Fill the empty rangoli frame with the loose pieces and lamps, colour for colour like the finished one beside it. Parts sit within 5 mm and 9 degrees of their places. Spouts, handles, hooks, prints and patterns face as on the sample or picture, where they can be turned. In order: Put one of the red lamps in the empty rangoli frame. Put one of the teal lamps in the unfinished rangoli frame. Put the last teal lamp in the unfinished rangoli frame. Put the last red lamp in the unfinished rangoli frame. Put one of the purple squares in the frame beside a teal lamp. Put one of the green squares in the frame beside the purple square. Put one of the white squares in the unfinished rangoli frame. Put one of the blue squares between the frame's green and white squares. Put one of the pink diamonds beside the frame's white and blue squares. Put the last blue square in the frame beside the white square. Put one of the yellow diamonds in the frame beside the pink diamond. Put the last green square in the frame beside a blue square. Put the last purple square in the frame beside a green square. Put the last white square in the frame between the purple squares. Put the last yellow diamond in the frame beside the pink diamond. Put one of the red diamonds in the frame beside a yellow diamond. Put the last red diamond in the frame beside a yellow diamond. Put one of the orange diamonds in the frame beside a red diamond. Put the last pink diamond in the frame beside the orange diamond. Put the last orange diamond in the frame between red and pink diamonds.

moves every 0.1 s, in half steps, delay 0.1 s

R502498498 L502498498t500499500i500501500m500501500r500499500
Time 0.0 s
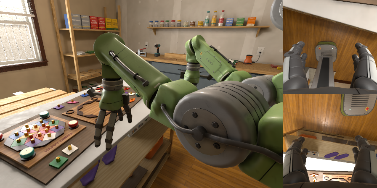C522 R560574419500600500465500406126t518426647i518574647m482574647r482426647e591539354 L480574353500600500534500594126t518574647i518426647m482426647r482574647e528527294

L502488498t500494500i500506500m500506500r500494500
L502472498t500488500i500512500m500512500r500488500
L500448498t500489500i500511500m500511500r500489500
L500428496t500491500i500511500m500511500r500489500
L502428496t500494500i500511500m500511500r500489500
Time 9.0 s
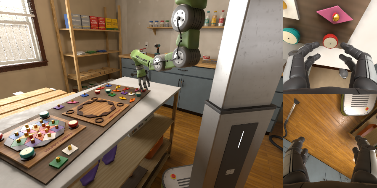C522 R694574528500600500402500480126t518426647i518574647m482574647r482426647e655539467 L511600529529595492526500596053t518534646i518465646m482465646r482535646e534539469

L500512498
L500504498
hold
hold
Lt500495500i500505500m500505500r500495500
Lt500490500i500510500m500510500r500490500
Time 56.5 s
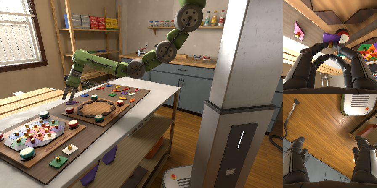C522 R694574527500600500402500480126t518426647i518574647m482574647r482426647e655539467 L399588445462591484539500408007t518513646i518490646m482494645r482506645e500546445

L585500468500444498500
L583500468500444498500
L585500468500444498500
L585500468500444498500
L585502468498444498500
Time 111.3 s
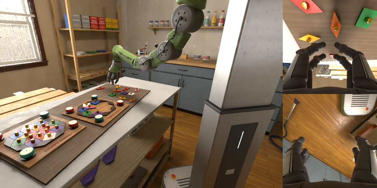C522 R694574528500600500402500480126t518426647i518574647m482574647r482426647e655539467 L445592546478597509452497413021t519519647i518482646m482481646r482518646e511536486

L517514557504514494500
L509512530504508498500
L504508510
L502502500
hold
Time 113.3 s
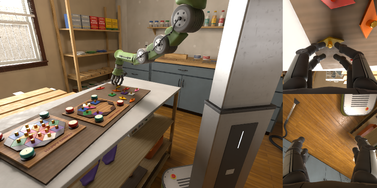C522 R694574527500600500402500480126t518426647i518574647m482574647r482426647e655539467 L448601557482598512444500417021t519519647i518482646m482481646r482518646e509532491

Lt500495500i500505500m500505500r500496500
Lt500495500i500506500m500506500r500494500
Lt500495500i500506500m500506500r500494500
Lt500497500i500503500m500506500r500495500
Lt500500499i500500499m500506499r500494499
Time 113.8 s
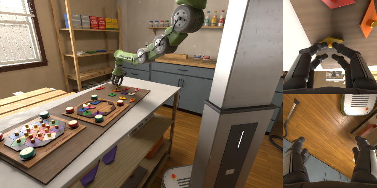C522 R694574527500600500402500480126t518426647i518574647m482574647r482426647e655539467 L448601557482598512444500417010t519512647i518487648m482489647r482511647e509531491

Lt500500499m500506500r500494500
Lt500496499i500505498m500502499r500498499
Lt500492498i500510497m500506497r500495497
Lt500490496i500515495m500511494r500490494
Lt500489495i500517493m500512494r500489494
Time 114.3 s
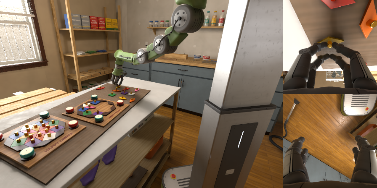C522 R694574528500600500402500480126t518426647i518574647m482574647r482426647e655539467 L448601557482598512444500417008t519511647i518487647m482494646r482506645e509531491

L502496498
L502488498
L500476498t500490496i500516494
L500460494500502498500
L499450484500508500500
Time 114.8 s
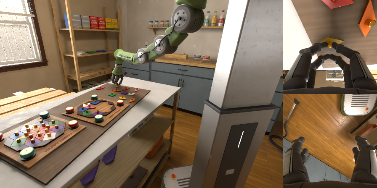C522 R694574528500600500402500480126t518426647i518574647m482574647r482426647e655539467 L448598557483598512444500417007t519511647i518487647m482494646r482506645e509531491

L496454464500520500500
L489464444500534500500
L484478421500546500500
L482492405500556500500
L481500397498562498500e495532440
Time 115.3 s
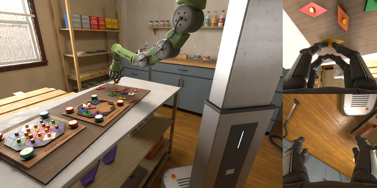C522 R694574527500600500402500480126t518426647i518574647m482574647r482426647e655539467 L446589544486598517422500437007t519511647i518488647m482494646r482506645e509539478

L479500395498564498500e491524444
L479500393498564500500
L481498393500562500500
L483500393500562500500
L481498391498564500500
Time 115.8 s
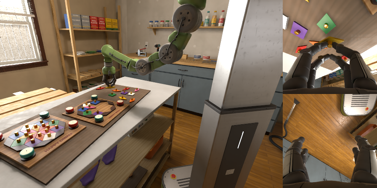C522 R694574527500600500402500480126t518426647i518574647m482574647r482426647e655539467 L440589516498598521401500490007t519511647i518488647m482494646r482506645e507544463

L481498391498564500500
L481498389498564500500
L481500389498564500500
L483498389500564500500
L483498389500564500500
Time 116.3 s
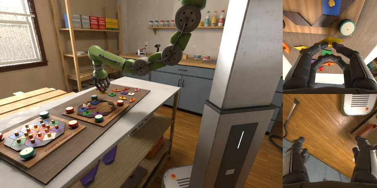C522 R694574527500600500402500480126t518426647i518574647m482574647r482426647e655539467 L435589486510598519412500547007t519511647i518488647m482494646r482506645e502539452

L481498393498560500500
L484504409498552500500
L489510428498540502500
L494518456500526502500
L497524478500514500500
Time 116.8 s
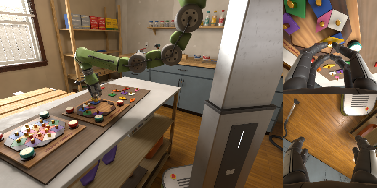C522 R694574527500600500402500480126t518426647i518574647m482574647r482426647e655539467 L431591462517598512442500581007t519511647i518488647m482494646r482506645e497534445

L500522492
L502514498
L502506500
hold
hold
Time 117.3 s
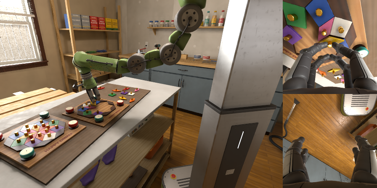C522 R694574527500600500402500480126t518426647i518574647m482574647r482426647e655539467 L430596460518598512445500584007t519511647i518488647m482494646r482506645e496535445

hold
L504500498500498502500
L502502500500496500500
L502504500
L502506500
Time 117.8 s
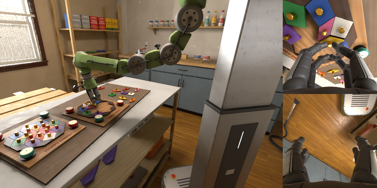C522 R694574527500600500402500480126t518426647i518574647m482574647r482426647e655539467 L430596461518598512444500583007t519511647i518488647m482494646r482506645e496535445

L504510498
L502508498
L500506498
L498502500
L498500500
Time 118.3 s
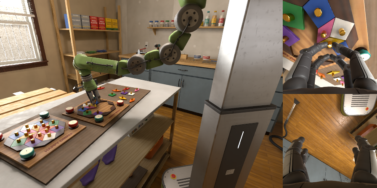C522 R694574527500600500402500480126t518426647i518574647m482574647r482426647e655539467 L430599461518598512444500583007t519511647i518488647m482494646r482506645e496536445

L500498500500500502500
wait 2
Lt500492497i500512495m500508496r500492497
Lt500497499i500504499m500503499r500497499
Lt500501500i500499500m500499500r500501500
Lt500501500i500499500m500499500r500501500
Lt500502500i500498500m500498500r500502500
Lt500502500i500498500m500498500r500502500
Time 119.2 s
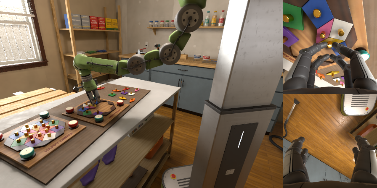C522 R694574527500600500402500480126t518426647i518574647m482574647r482426647e655539467 L430599461517598512444500583013t519514647i518485648m482492646r482508646e496536445

Lt500505499i500495499m500493500r500507500
Lt500505499m500491500r500509500
Lm500492501r500508501
Lt500501500i500499500m500494501r500505501
hold
L502492498
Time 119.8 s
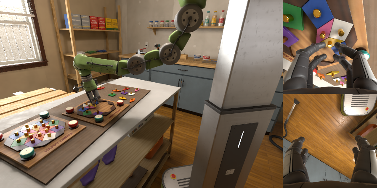C522 R694574527500600500402500480126t518426647i518574647m482574647r482426647e655539467 L430599461517598512444500583021t519519646i518481647m482483647r482517646e496536445

L502484498r500501500
L504474500
L506468506
L513470521
L520476541498500502500
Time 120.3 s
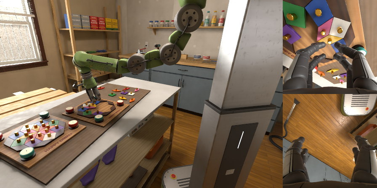C522 R694574527500600500402500480126t518426647i518574647m482574647r482426647e655539467 L431593463517598512444500583021t519518647i518481647m482482647r482518646e497535446

L527486563
L536494582498500504500
L540498592496500504500
L542498594496500504500
L542498596498500504500
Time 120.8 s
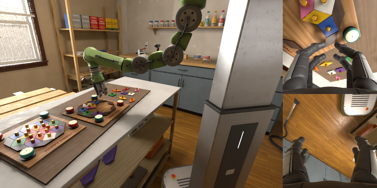C522 R694574527500600500402500480126t518426647i518574647m482574647r482426647e655539467 L438591482513599509443500583021t519518647i518481647m482482647r482518646e504538455

L542500596498500504500
L538502592498498504500
L536506586498498504500
L531512569498500504500
L522514547
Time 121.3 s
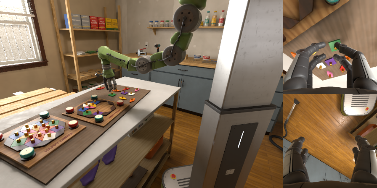C522 R694574527500600500402500480126t518426647i518574647m482574647r482426647e655539467 L448593507509599506443501582021t519518647i518481647m482482647r482518646e509540465

L513512525
L506506508
L502502500
L500500498
hold
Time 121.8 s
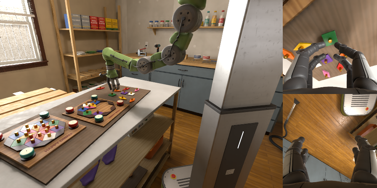C522 R694574527500600500402500480126t518426647i518574647m482574647r482426647e655539467 L450595512509599506443500582021t519518647i518481647m482482647r482518646e510541467

hold
L502506498
L504514498
L502522498
L502524498
